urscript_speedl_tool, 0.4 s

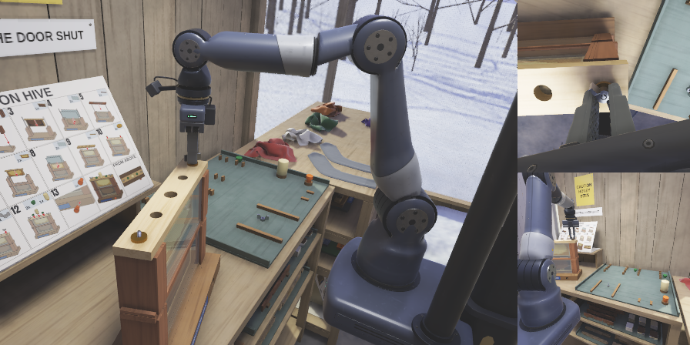R -115 318 720, 0 100 0, -12 0 99, 14. Base. Camera 639, 4 43 90, 100 -9 0

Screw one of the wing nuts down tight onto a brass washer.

speedl(in_tool([-0.001, 0.000, 0.000, 0.00, 0.00, 1.85]), a=5)
rq_move(255)
set_base([0.000, 0.000, 0.000])
